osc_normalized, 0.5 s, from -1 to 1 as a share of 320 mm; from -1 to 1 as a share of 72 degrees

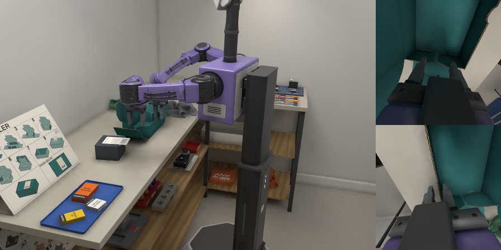R 464 -41 75, 0 0 -100, 98 21 0, 24. L 502 118 82, 1 0 -100, -98 -21 -1, 60. Base. Camera -544 1547 768, 43 -82 -37, -88 -47 1

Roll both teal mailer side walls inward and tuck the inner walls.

[0.117, -0.210, 0.130, 0.051, 0.023, -0.335, 0.49, 0.000, 0.000, 0.000, 0.000, 0.000, 0.000, -0.29, 0.000, 0.000, 0.000]
